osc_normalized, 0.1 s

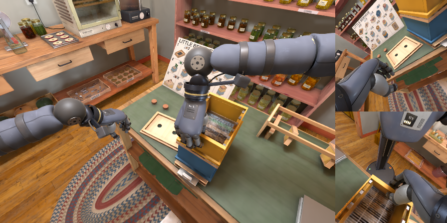R 374 -136 1031, 4 -31 -95, -80 57 -21, 6, tips 15 37 124, 21 58 125, 4 57 125, -12 55 121, -28 56 110. L 501 128 934, 0 0 -100, -71 71 0, 24, tips 15 -27 124, 21 -66 125, 4 -66 125, -12 -67 122, -28 -68 109. Base. Camera 130 -9 1420, 69 -8 -72, -12 -99 0

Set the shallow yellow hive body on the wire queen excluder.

[0.000, 0.000, 0.000, 0.000, 0.000, 0.000, 1.00, 0.006, -0.082, 0.031, -0.003, 0.050, 0.014, 0.000, 0.025, 0.012, -0.006, 0.012, 0.006, 0.000, 0.000, 0.000, 0.000, 0.000, 0.000, 0.000, 0.000, 0.000, 0.52, 0.000, 0.000, 0.000, 0.000, 0.000, 0.000, 0.000, 0.000, 0.000, 0.000, 0.000, 0.000, 0.000, 0.000, 0.000, 0.000, 0.000, 0.000]
